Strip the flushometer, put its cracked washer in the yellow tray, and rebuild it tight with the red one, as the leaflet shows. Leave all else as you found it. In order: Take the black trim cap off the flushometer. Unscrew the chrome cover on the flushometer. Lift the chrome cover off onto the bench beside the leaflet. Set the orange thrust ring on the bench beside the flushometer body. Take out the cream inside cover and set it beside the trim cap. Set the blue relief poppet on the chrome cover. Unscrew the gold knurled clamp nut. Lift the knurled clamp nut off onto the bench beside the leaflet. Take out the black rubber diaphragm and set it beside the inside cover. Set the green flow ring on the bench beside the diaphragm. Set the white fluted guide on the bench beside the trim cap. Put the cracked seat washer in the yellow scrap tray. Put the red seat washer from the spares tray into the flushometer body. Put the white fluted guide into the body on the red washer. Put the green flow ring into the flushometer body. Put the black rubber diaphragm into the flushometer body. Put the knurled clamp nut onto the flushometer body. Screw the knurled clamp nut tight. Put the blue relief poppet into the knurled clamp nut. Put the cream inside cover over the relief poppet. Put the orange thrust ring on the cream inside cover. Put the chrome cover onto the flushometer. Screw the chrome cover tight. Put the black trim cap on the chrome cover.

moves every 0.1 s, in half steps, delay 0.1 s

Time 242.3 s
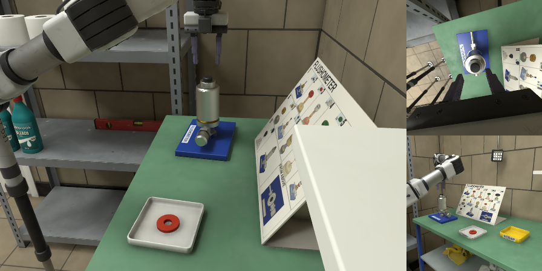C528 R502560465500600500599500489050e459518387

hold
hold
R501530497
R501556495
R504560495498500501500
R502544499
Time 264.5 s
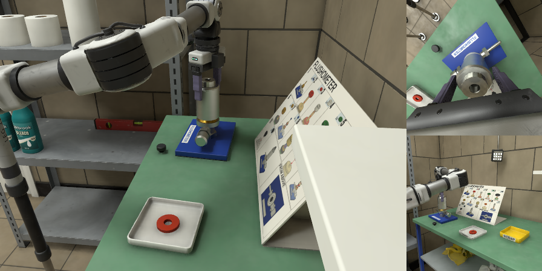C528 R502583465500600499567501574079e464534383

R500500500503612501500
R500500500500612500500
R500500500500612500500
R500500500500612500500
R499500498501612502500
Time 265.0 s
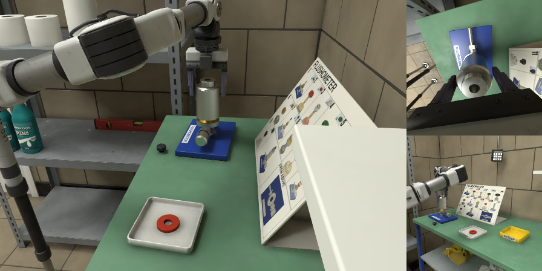C528 R502583465500600499599500489079e462528384

R500498500503612501500e499498498
R500500500502612499500e502508496
R500502500500612500500
R500500500501612502500e500500500
R500498500501612502500e502506499
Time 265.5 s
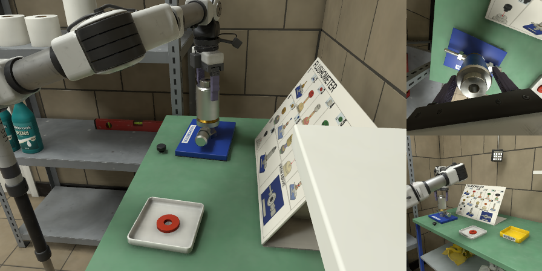C528 R502583465500600499531499405079e462526384

R500500500501612502500
R500500500500612500500e497492502
R500500500500612500500e502506499
R500500500500612500500
R500500500501612502500
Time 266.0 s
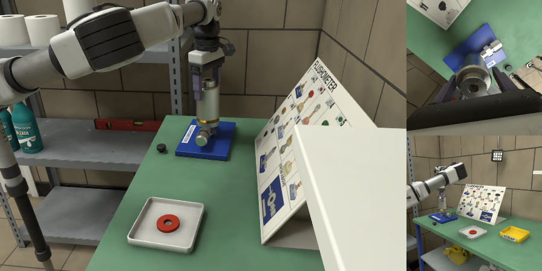C528 R502583465500600500434500425079e462526384

R498500501501590502500
R500500500500548500500
hold
hold
R500498500500498500476
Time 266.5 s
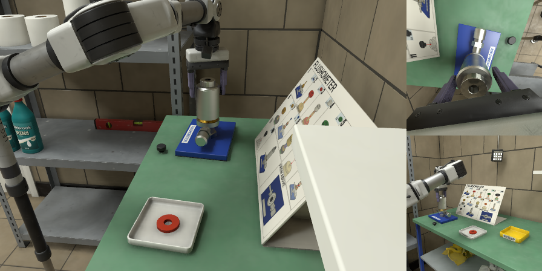C528 R502583465500600499402500479079e461523384

hold
R500500500
hold
hold
hold
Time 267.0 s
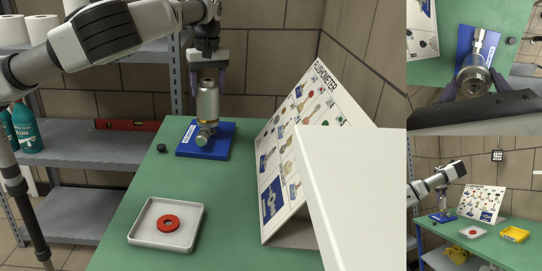C528 R502583465500600499402500478067e461523384

R498500501500480500500
R498500501500440500500
R500500500499406498500
R500500500499394498500
R498500501499394498500
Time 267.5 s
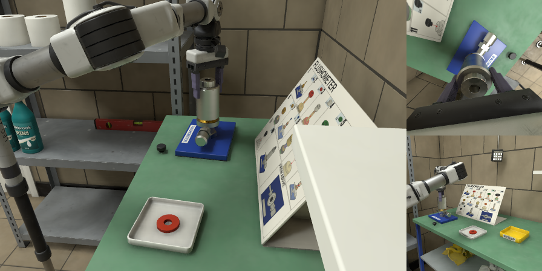C528 R502583465500600499424499435067e461525384

R498500501501394497500
R497500499501392497500
R499500498499392498500e507528496
R499500498500394500500
R499500498500394500500
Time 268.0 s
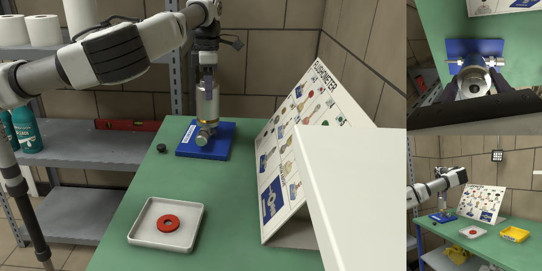C528 R503583465500600499513499401067e463531384

R499500498499394498500
R499500498499394498500
R499500498499394498500
R499500498499392498500
R499500498499392498500
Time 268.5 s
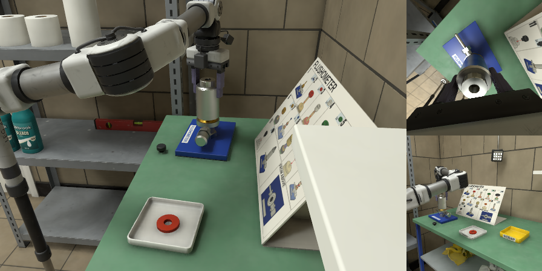C528 R502583465499600500590500456067e465536384

R501500497499394498500
R501500497498394497500
R501500497498394497500
R501500497500394496500
R501500497500394496500
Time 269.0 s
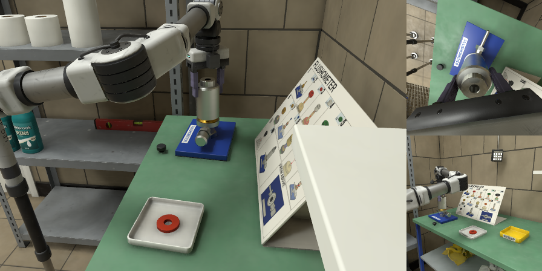C528 R502583465499600499586501551067e465540384

R501500497500394496500e496488493
R501500497501394497500
R501500497501394497500
R502500499501394497500
R502500499501392497500
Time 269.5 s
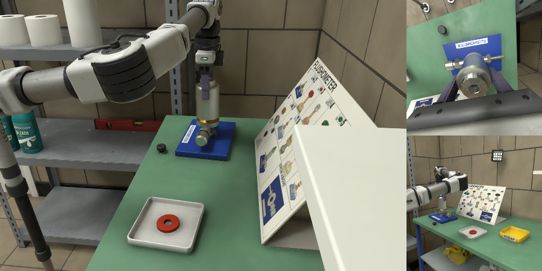C528 R502582465499600499505501600067e465540384

R502500499501394497500
R502500499502414499500
R502500499502456499500
R502500499502488499500
hold
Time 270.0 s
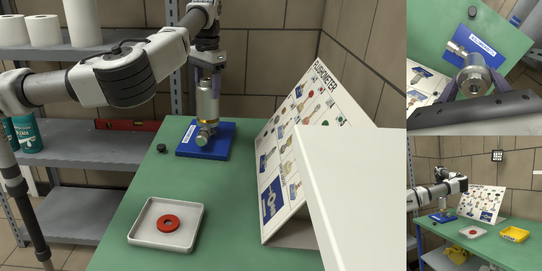C528 R502582465500600499440501580067e466542384

R502500499500500500500
hold
hold
R502500499500500500513
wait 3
R502500499500502500500
hold
